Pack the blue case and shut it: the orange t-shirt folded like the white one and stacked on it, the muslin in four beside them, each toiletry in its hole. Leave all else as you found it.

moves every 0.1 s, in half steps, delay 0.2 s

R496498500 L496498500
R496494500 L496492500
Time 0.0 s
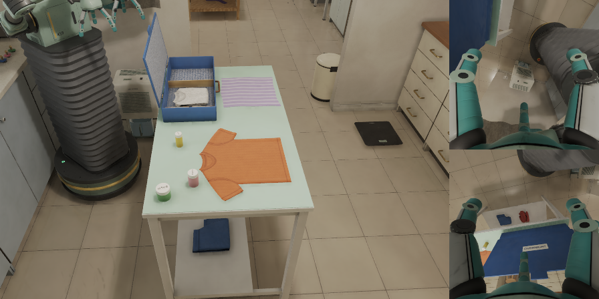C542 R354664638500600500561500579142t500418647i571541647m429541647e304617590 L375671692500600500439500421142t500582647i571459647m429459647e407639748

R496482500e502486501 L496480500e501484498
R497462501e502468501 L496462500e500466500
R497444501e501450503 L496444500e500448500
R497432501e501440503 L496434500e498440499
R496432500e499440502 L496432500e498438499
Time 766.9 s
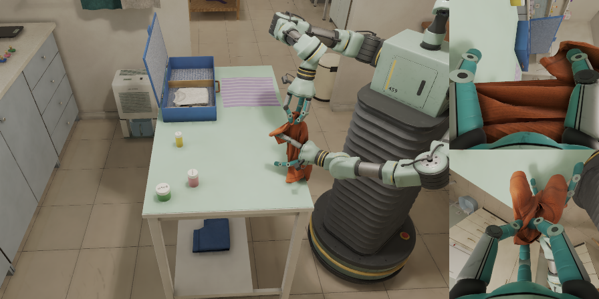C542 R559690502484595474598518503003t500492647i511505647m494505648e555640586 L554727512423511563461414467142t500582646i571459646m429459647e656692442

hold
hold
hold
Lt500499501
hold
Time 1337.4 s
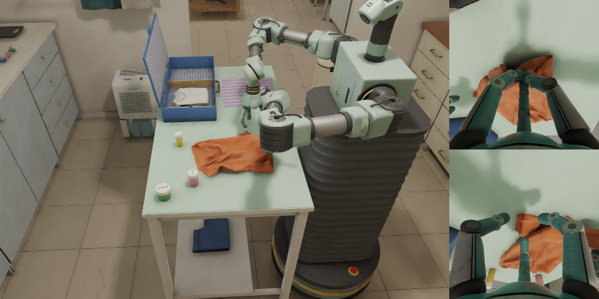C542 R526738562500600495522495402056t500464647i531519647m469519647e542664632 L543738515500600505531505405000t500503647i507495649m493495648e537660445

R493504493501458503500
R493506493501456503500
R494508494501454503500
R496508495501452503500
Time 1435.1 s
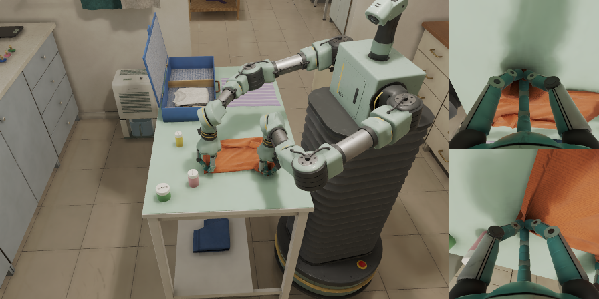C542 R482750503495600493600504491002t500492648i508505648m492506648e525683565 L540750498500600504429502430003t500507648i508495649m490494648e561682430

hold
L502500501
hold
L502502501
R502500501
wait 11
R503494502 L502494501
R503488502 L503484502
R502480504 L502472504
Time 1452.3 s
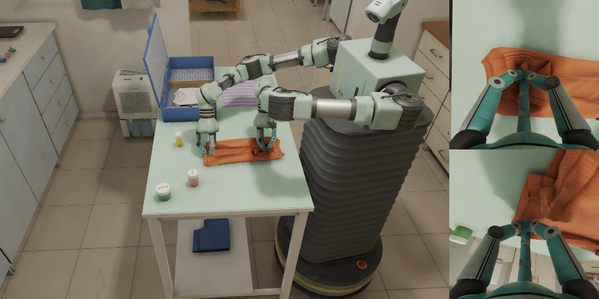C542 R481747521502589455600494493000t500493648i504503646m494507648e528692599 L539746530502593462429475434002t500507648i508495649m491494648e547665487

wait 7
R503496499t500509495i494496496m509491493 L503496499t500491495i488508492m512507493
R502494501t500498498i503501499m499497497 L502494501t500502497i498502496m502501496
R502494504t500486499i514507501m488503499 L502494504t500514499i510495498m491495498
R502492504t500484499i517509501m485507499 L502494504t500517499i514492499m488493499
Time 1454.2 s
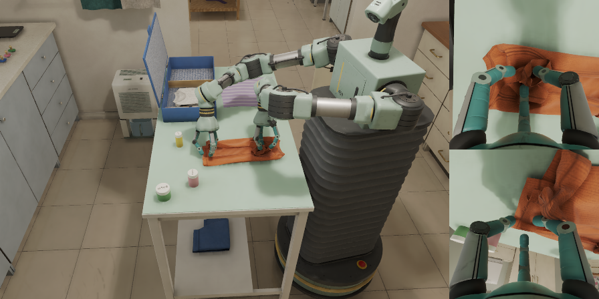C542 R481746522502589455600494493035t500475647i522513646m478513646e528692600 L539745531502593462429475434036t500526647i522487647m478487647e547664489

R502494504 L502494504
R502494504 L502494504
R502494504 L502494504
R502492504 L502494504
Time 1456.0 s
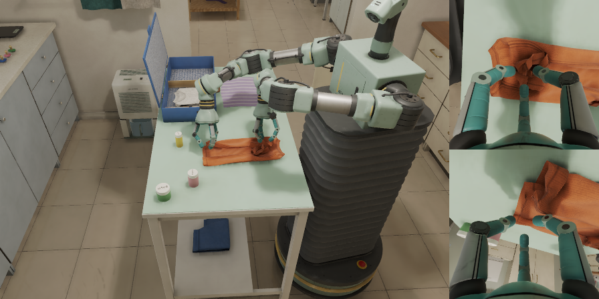C542 R481740527502589455600494493035t500475647i522513646m478513646e528689605 L539738536502593462429475434036t500526647i522487647m478487647e548660492

R524450529519518496500e491446518 L504452472528502501500
R535448534522520495500 L504452455531502500500
R545446537522520495500 L506452445532502501500
R553444536522520495500 L505450435532504501500
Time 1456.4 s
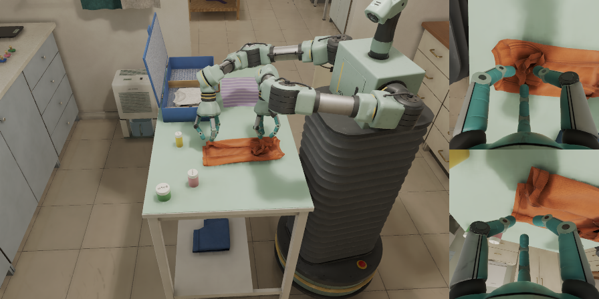C542 R483733532501592462599493485035t500475647i522513646m478513646e528682608 L539732534501596474429482432036t500526647i522487647m478487647e547656484

R557446538520520494500 L507450429529502502500
R560448535520518494500 L506454426528502501500e524512367
R559452534518516494500 L506458426525502501500
R555456529515514495500 L506464430523502500500
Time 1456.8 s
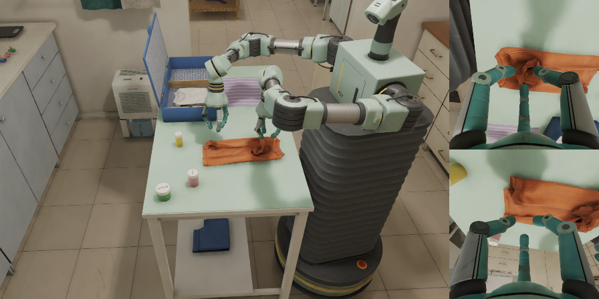C542 R491725539500596473596493472035t500475647i522513646m478513646e528672614 L539724524500600491428494431036t500526647i522487647m478487647e548655463

R547462527514512497500 L508468439519502500500
R533474518 L506478457
hold
L503494492
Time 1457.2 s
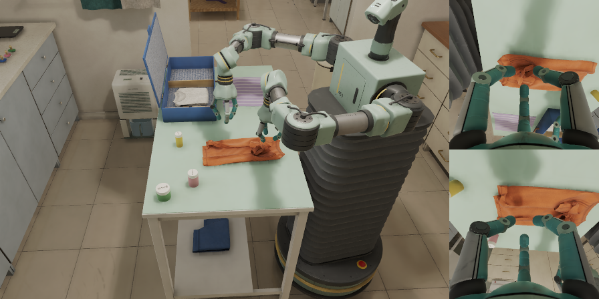C542 R499718544500598481593493464035t500475647i522513646m478513646e529664618 L540718513500600504427502432036t500526647i522487647m478487647e553656444

R503496502501500498500
hold
hold
hold
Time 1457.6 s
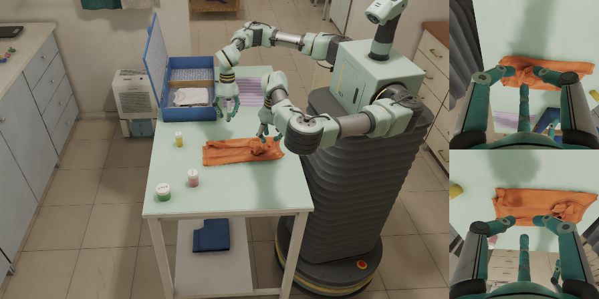C542 R500717545500598483593493463035t500475647i522513646m478513646e530663619 L540718512500600505427503432036t500526647i522487647m478487647e554657440

B501498495
B503492481
B506485463
R499500506 B508481451
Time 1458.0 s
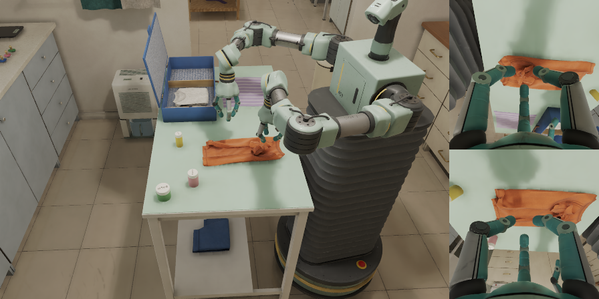C542 R500717546500599483592493462035t500475647i522513646m478513646e530662620 L539717513500600505426503433036t500526647i522487647m478487647e553656441

B508480449
B506483458
B504490476
R509492489
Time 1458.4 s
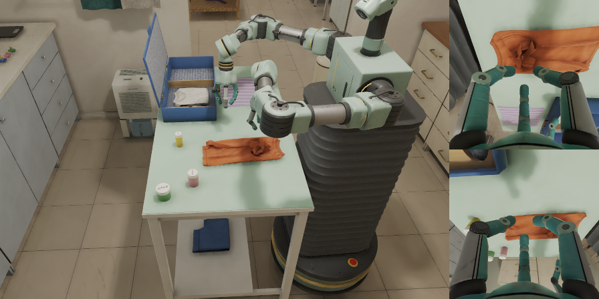C542 R498718572499598483586492450035t500475647i522513646m478513646e537663638 L532718534501600505418503443036t500526647i522487647m478487647e539657458

hold
hold
hold
hold
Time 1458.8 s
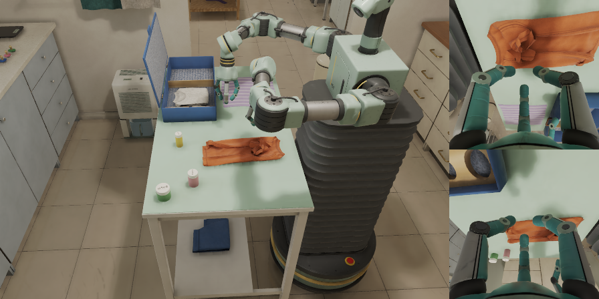C542 R499717575498599483585493448035t500475647i522513646m478513646e540662644 L532717536501600505416503445036t500526647i522487647m478487647e534656463

hold
hold
hold
hold
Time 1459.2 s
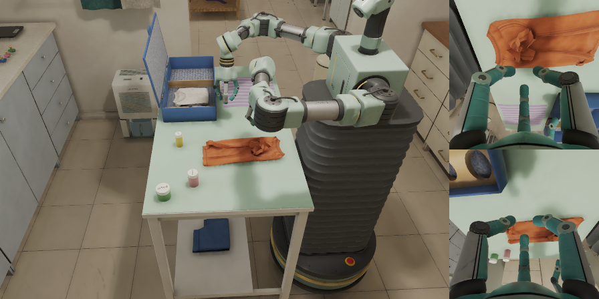C542 R499718577498598483585493448035t500475647i522513646m478513646e540662644 L532718538501600505416503445036t500526647i522487647m478487647e534656464

hold
hold
hold
R506498499t500499500i501501500m499500500 L503498499i501500500
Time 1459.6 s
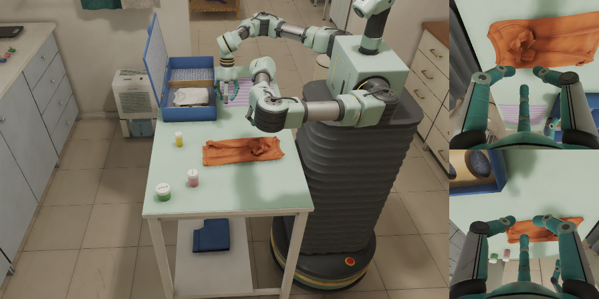C542 R499717576498599483585493448035t500475647i522513646m478513646e540662644 L532717537501600505416503445036t500526647i522487647m478487647e534656464

R517500492500504500500t500494500i505503500m495502500 L509502494500496500500t500505500i505497500m496497500
R533504485500508500500 L515506488502492501500
R547508477501512498500m496502500 L522510480503486499500
R558512475501514498500 L526512476504482500500
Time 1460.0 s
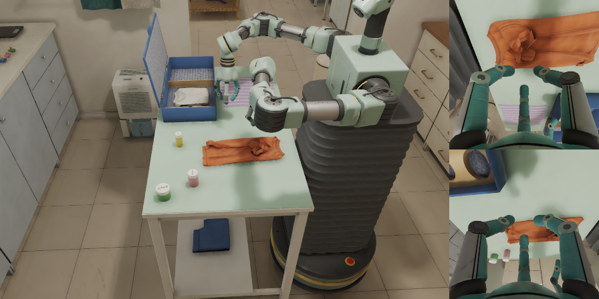C542 R500718576498598483585493447041t500471647i524514646m476514646e540662644 L532718537501600505417503445040t500528647i524486647m476486647e534656464

R567514471501516498500 L530514474504480500500
R574518468501518498500 L531516472504478500500
R581518465501520498500 L532518471504476500500
R587520462499522497500 L535520470504474500500
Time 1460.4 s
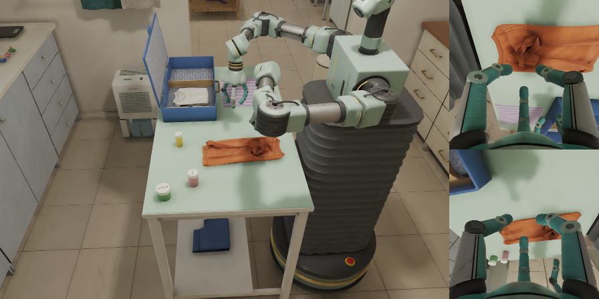C542 R509720572497599484580492441046t500469647i527515646m473515646e541662645 L536720533500600507423504437046t500531647i527484647m474485647e535657460

R591520460499522497500 L537522467504472500500
R594520459500522496500 L540522466504472500500
R591522460500522496500 L540522466504472500500
R591522460500522496500 L537520467504474500500
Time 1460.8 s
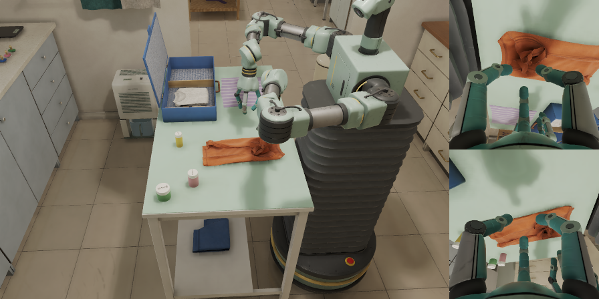C542 R523724566496599484572492431046t500469647i527516646m473515646e540662644 L541724529498600509433506426046t500531647i527484647m474484647e537659454

R587520462501522498500 L535520470504474500500
R583518465501522498500 L534520472504476500500
R577516468501520498500 L533518473504478500500
R570516471499518497500 L531516477504480500500
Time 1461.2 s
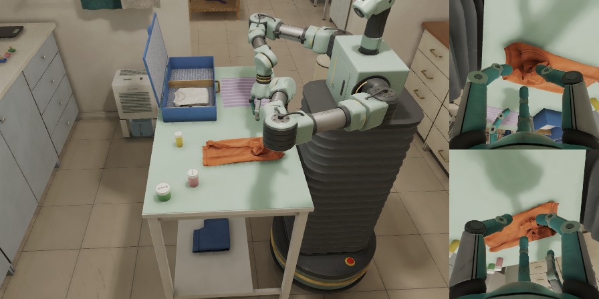C542 R537727560496599485563491423046t500469647i527516646m473515646e537662639 L547728523496599512445508417046t500531647i527484647m474484647e539661449

R563514475499516497500 L527512479504482500500
R553512479499512497500 L522510483502484501500
R537506486501508498500 L515506488502490501500
hold
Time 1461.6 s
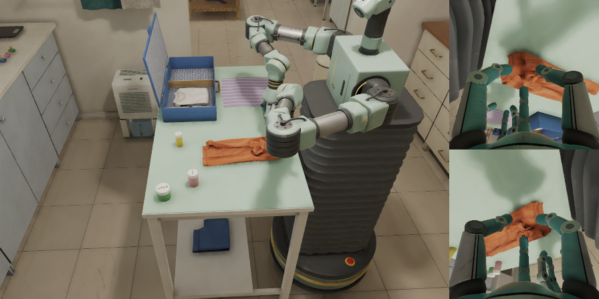C542 R548730555495599486554490417046t500469647i527516646m473515646e533662631 L552730520495599514454510412046t500531647i527484647m474484647e541664444

hold
hold
hold
hold
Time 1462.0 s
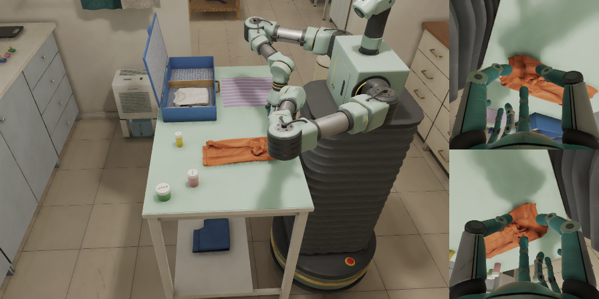C542 R551731553495599486552491415046t500469647i527516646m473515646e531661627 L553731518494599514457510410046t500531647i527484647m474484647e542664443

hold
R502508497t500498500i502501500m498501500 L503508502t500502500i502499500m498499500
R503518495 L502518504
R503530492m499501500 L500528507
R504536490 L499534509e499544509
R504540490 L498540511
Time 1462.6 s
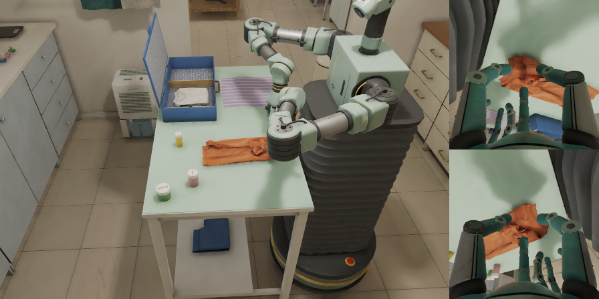C542 R551733553496599486552491415050t500467647i528516646m471516647e531663626 L553733519494599514457510410049t500532647i528484647m472484647e542666443

R504542490 L501544510
R503542492e502552497 L499544509
R503542492 L500540507
R503538495 L502536504
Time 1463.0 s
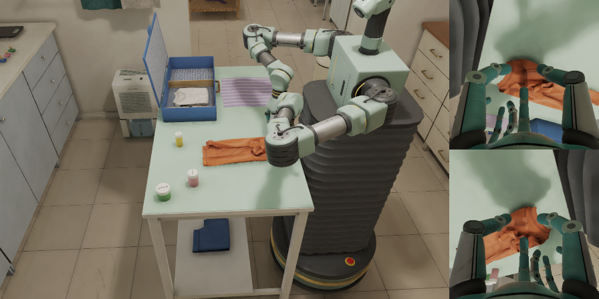C542 R551740551496599486552490415050t500467647i529517647m472516647e530669624 L552740520494599514457510410050t500533647i529483647m472483647e542673444

R502534497 L503532502
R503528499 L502528501
R501522498 L502522501
R503516499 L500516500
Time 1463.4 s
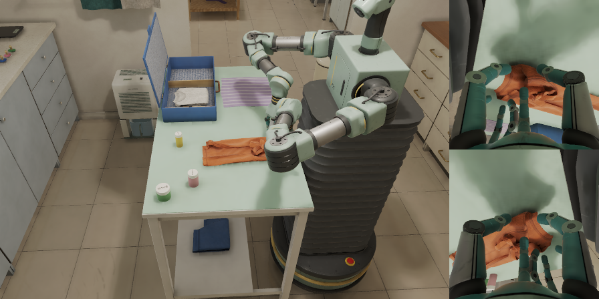C542 R551746550496599486552491415050t500467647i529517647m472516647e531676623 L552746521494599514457510410050t500533647i529483647m472483647e542679445

R503510499 L502512501
R503506499
L502502501
hold
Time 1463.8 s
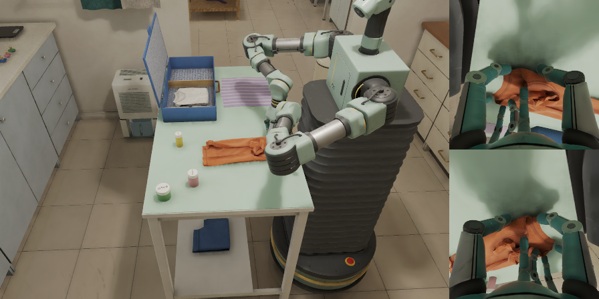C542 R551749550496599486552491415050t500467647i529517647m472516647e531679623 L552749521494599514457510410050t500533647i529483647m472483647e543682445

R502498501
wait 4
R502498501 L502498501
hold
hold
R502500501t500505500i496498500m504498500 L502500501t500495500i496503500m505503500
R501500503 L500500500
R501502503t500505500i496498500m504498500 L498502499t500495500i496502500m505503500
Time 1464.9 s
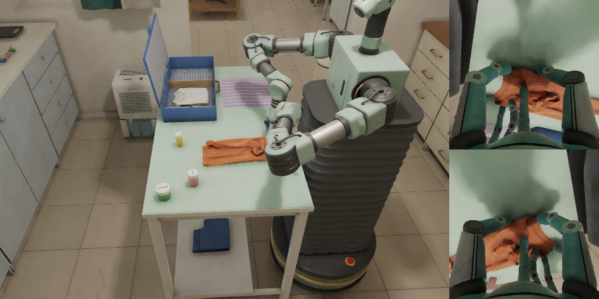C542 R551750550496599486552490415050t500467647i529517647m472516647e531680624 L552750521494599514457510410050t500533647i529483647m472483647e543682445

Rt500505500i496498500m504498500 Lt500495500i495502500m505503500
R502502501t500505500i496498500m504498500 Lt500495500i495502500m505503500
Rt500505500i496497500m504497500 L503500499t500495500i496503500m505503500
Rt500505500i496497500m504497500 L503500499t500495500i496503500m506503499
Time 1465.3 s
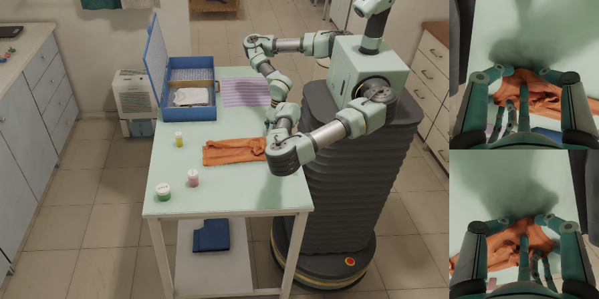C542 R551750551496599486552490415039t500473647i524514647m476514647e532680624 L551750521494599514457510410038t500526647i524486647m477487647e543683445

Rt500505500i496497500m504497500 Lt500495500i496503500m506503499
R503500499t500505500i496498500m504498500 L502500501t500495500i495502500m505503500
Rt500505500i496498500m504498500 L502500501t500495500i495503500m504503500
Rt500505500i495498500m504498500 Lt500495500i495503500m504503500
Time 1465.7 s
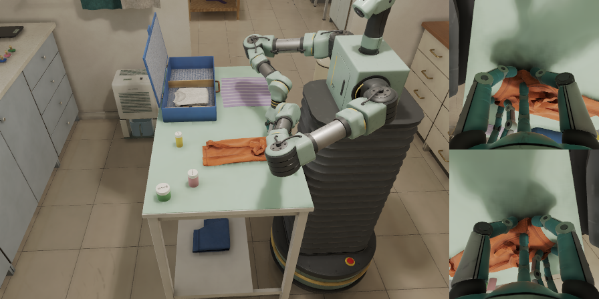C542 R551750551496599486552490415027t500480647i520511647m481511647e532680624 L551751521494599514457510410025t500520647i519489647m484490647e543683445

Rt500505500i495498500m505498500 Lt500495500i495503500m505503500
Rt500505500i495497500m505497500 Lt500494500i495503500m505503500
Rt500505500i495497500m505497500 Lt500494499i494503499m506503499
Rt500505500i495497500m505497500 Lt500493499i494504499m507504499
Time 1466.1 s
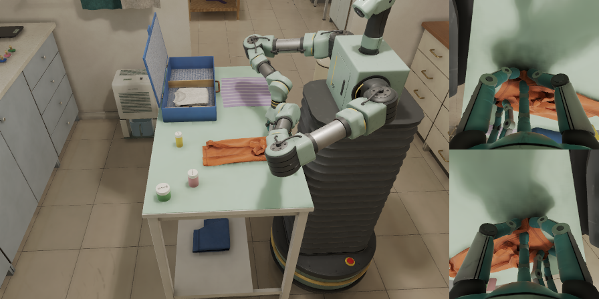C542 R551751551496599486552490415017t500486647i515509647m485509647e532681624 L551751521494599514457510410014t500514647i514492647m488493647e543683445

Rt500505499i494496499m505497499 Lt500493499i494504499m505503498
R500500500t500506500i494496499m506496499 L503500499i494504499m503502498
Rt500506500i493496499m507496499 Lt500498499i494504499
Rt500506499i497498498m503498498 Li493505499
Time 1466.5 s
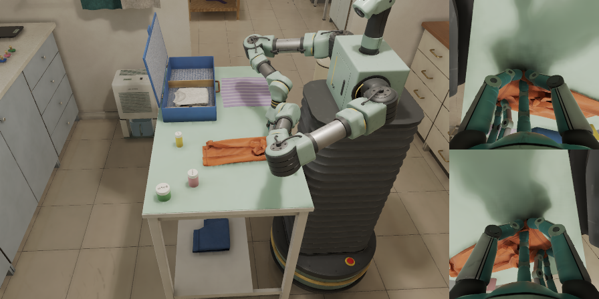C542 R551751551496599486552490415008t500491647i512507648m489507648e532681624 L551751521494599514457510410006t500510648i509494648m490493649e543683445

Rt500506497i492495496m508495496 Lt500494497i495504496m507505496
Rt500510495i487492493m513492493 Lt500490496i491506494m511507494
Rt500511494i485491492m515490492 Lt500488495i489507492m514508493
Lt500489495m513509493
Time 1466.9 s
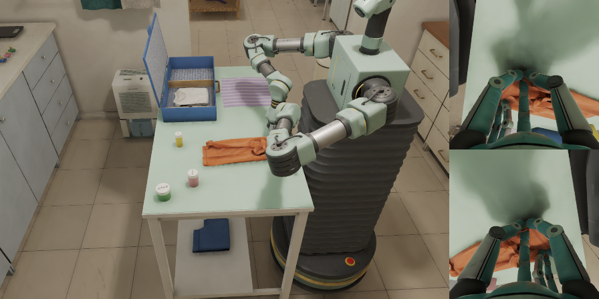C542 R551750551496599486552490415006t500494648i511507648m489507649e532681624 L552750521494599514457510410005t500510648i507495649m489493648e543683445

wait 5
R502496501 L500496500
R500490500 L500490500
R500484500 L500484500
R498478499 L499476502
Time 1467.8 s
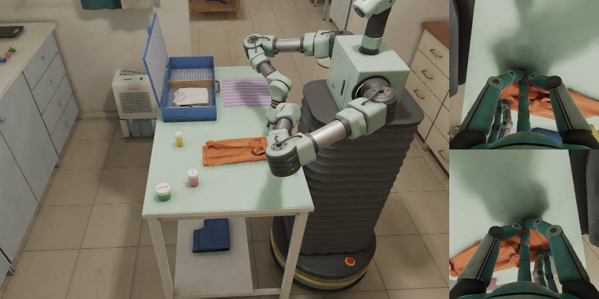C542 R551750551496599486552490415004t500494648i510506648m490507649e532680624 L551750521494599514457510410004t500508648i507494648m490493648e543683445

R498472499 L497470501
R497468501 L496468500
R493466500 L493466500
R491466499 L491466499
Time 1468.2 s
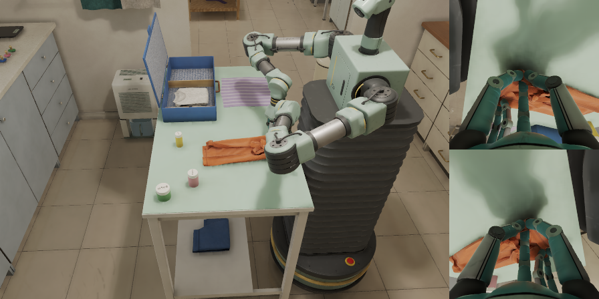C542 R550747551495599486552490415004t500494648i509506648m490507649e531678624 L551747521494599514457510410004t500508648i507494648m490493648e542680445

R491470499 L490470501
R491474499 L491474499
hold
hold
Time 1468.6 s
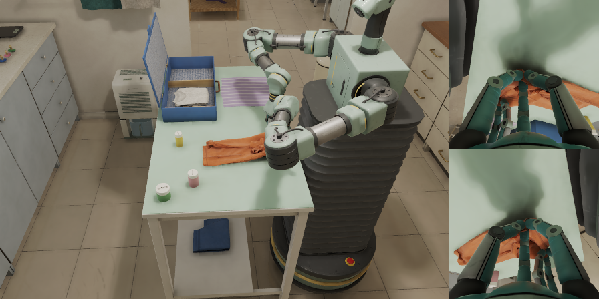C542 R548742551495599486552490415004t500494648i509506648m490507649e531673624 L549742521494599514457510410004t500508648i507494648m490493648e542675445

hold
hold
R497490501498500499500 L497490501
R493482500 L493482500501500498500
R488476500 L487474499
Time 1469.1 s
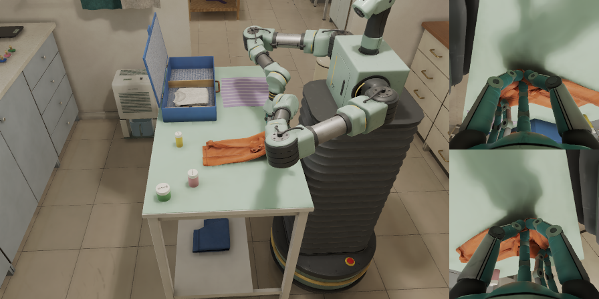C542 R548741551496599486552490415004t500494648i509506648m490507649e531671625 L548741521494599514457510410004t500508648i507494648m490493648e542674444

R487472499499500497500 L485472498502500497500
R482470498498500496500 L483470497
R480468497 L480468497502500497500
R478468498498500496500 L479468496502500497500
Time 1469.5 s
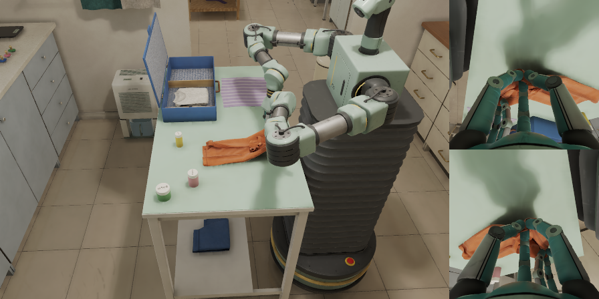C542 R545737550497599485552489415004t500494648i509506648m490507649e531669626 L546737521495599515457511410004t500508648i507494648m490493648e542671443

R474468496498500496500 L476468497502500497500e507492485
R472466496498500496500 L472468496504500498500e508490484
R469468497498500496500 L470468495502500497500e506490487
R466470498498500496500 L467470496503500495500e504488493
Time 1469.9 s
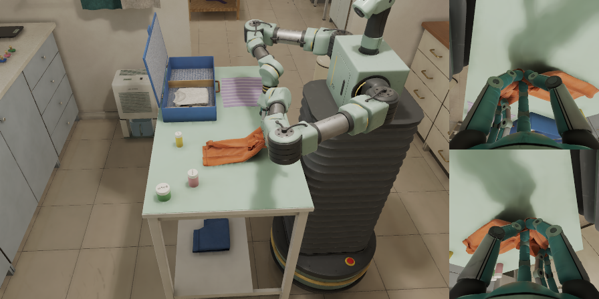C542 R541733550499599484552487416004t500494648i509506648m490507649e532665628 L542733520497599516458513410004t500508648i507494648m490493648e543668442

R463470496499500494500 L465470495501500494500
R460470496500500493500 L460470496501500494500
R457472494500500493500 L457472494501500494500
R454472495500500493500 L452474494501500491500
